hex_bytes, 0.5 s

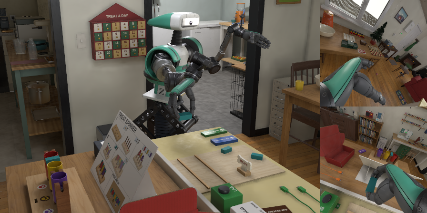R 83 474 1298, 13 94 -32, -94 1 -35, 44, tips 15 17 124, 24 76 126, 6 76 125, -10 43 56, -22 42 51. L 611 368 2260, 20 37 -90, -96 -12 -27, 96, tips 15 12 123, 21 -106 124, 4 -106 125, -13 -107 122, -28 -104 102. Base. Camera 1592, 0 32 95, 100 1 0

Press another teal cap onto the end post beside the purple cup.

82885F7BD7FB7F5804B0D7F577185980585181D80484581F800800800800800800800800800800800800000800800800800800800800800800800800800800800800800800800
